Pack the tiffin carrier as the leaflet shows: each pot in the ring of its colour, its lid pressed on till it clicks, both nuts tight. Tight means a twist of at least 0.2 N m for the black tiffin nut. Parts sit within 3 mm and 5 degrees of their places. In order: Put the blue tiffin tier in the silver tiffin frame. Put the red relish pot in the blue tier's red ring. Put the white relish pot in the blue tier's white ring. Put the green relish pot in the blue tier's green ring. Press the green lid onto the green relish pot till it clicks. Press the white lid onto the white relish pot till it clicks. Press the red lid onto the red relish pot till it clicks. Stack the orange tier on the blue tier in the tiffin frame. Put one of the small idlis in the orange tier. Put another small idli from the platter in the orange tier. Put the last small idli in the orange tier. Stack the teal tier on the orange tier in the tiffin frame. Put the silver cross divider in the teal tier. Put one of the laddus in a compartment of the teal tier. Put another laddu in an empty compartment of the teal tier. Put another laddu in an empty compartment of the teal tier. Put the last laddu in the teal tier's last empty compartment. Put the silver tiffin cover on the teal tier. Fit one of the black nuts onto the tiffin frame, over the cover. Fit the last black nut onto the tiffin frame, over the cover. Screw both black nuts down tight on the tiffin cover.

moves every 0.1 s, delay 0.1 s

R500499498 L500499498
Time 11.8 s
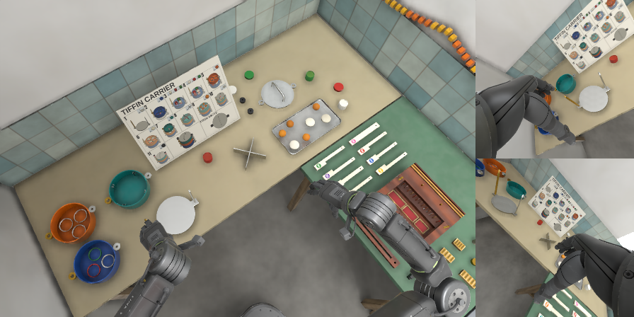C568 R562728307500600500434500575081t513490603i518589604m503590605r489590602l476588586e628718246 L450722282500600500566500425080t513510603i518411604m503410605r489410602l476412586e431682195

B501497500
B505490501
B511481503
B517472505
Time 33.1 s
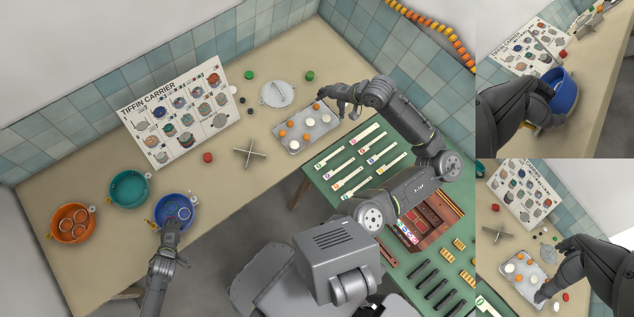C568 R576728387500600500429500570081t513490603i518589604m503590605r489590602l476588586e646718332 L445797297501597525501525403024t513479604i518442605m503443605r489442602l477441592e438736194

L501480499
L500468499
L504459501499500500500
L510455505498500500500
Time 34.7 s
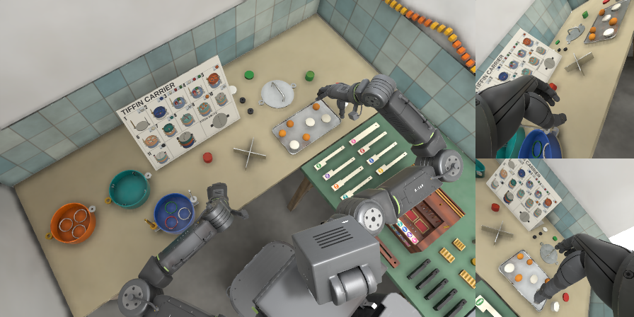C568 R576728388500600500429500570081t513490603i518589604m503590605r489590602l476588586e646718332 L489766323500600501509501400024t513479604i518442605m503443605r489442602l477440592e437729245

L506497501
hold
hold
L500500499500500500500
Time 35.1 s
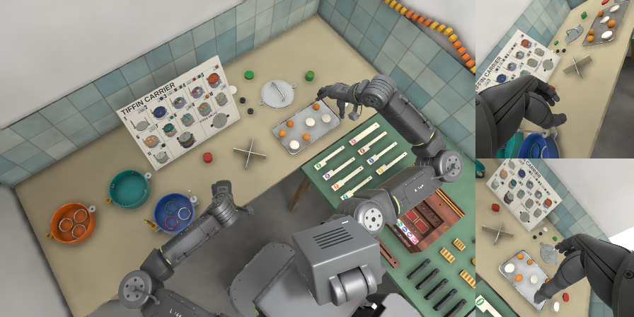C568 R576728387500600500429500570081t513490603i518589604m503590605r489590602l476588586e646718332 L491766323500600500509500400024t513479604i518442605m503443605r489442602l477440592e438727247

hold
hold
hold
L499500499
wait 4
B506500497
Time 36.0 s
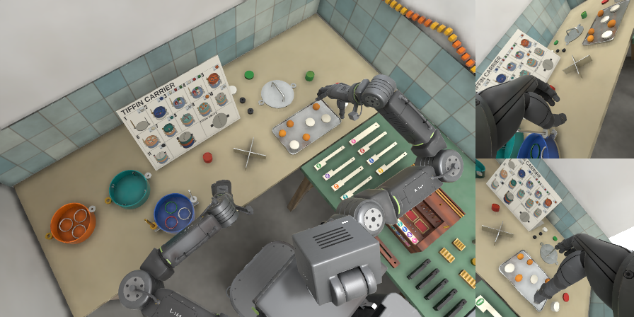C568 R576728387500600500429500570081t513490603i518589604m503590605r489590602l476588586e646718332 L491766324500600500509500400024t513479604i518442605m503443605r489442602l477440592e438727247

B516501492
B528502486
B538502481
B546502478
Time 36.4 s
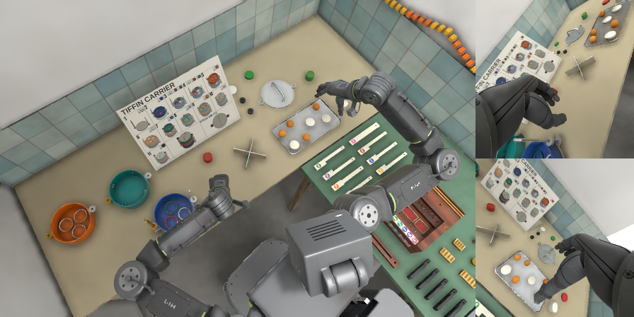C568 R574728393500600500431500573081t513490603i518589604m503590605r489590602l476588586e641718335 L486766333500600500505500400024t513479604i518442605m503443605r489442602l477440592e430727259

B552502475
B555502473
B555501473
B552501474
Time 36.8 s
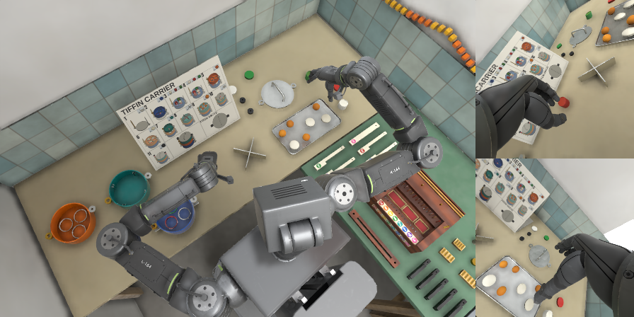C568 R568728408500600500437500578081t513490603i518589604m503590605r489590602l476588586e631718344 L476766354500600500498500400024t513479604i518442605m503443605r489442602l477440592e415727285

B548502476
B541502480
B532502485
B520501490
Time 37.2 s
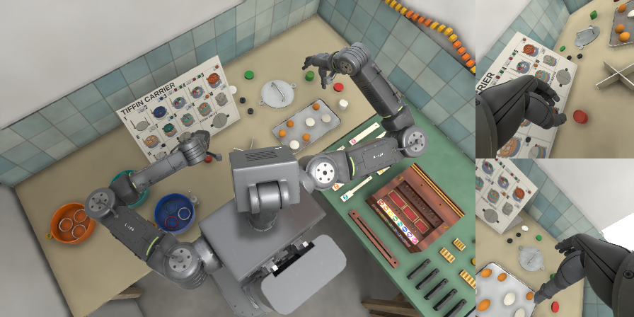C568 R565728420500600499442501582081t513490603i518589604m503590605r489590602l476588586e624718351 L470766372500600500492500400024t513479604i518442605m503443605r489442602l477440592e405727306

B509500495
L502498496
hold
hold
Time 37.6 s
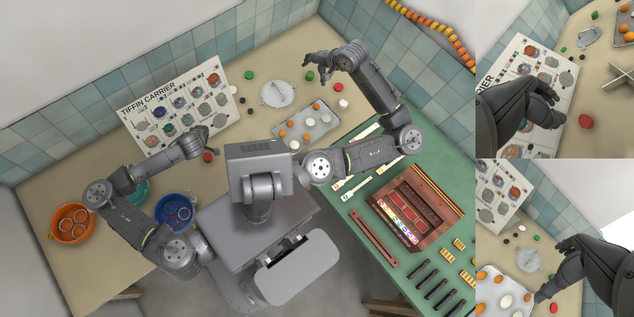C568 R566728420500600500443500582081t513490603i518589604m503590605r489590602l476588586e624718352 L470766373500600500491500400024t513479604i518442605m503443605r489442602l477440592e403727308

hold
hold
hold
hold
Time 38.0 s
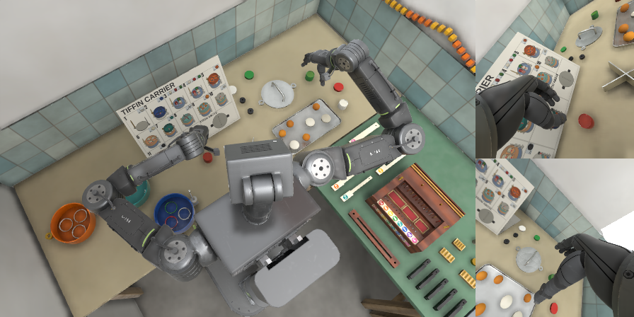C568 R565728421500600499443501582081t513490603i518589604m503590605r489590602l476588586e624718353 L469766373500600500491500400024t513479604i518442605m503443605r489442602l477440592e403727308

hold
Lt499502501i500496502m500498501r500501500
Lt499511502i501487503m500491502r501508496l501504499
Lt500522501i501480501m501480502r501520482l504518492
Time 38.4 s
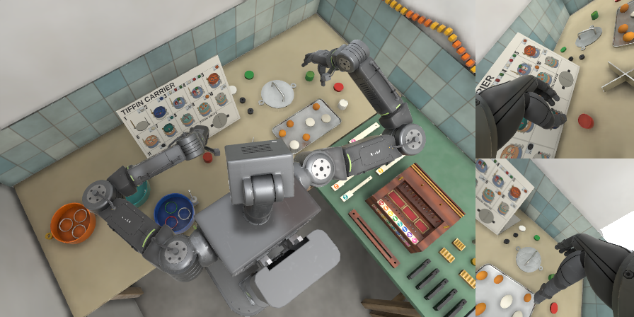C568 R565728420500600500443500582081t513490603i518589604m503590605r489590602l476588586e624718353 L470766373500600500491500400033t512483606i518436607m503440606r489444601l477441591e403727308

Lt500526498i502475497m502474500r502523465l506527476
Lt500520497m502478498r503513462l504521465
Lm501487498r502504475l502508471
Lr500500491
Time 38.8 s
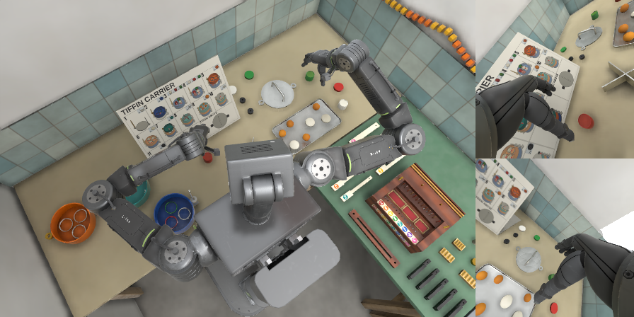C568 R565728420500600500443500582081t513490603i518589604m503590605r489590602l476588586e624718353 L470766373500600500491500400080t512509604i520412605m505412606r492466560l482469557e403727308

Lr500500496l500499494
Lt500499501i500505501m500502500l500499497
L499503499500502500500t500493501i500510501m500508500
L499507499500505500500t500488501i500514501m500512500e497495498
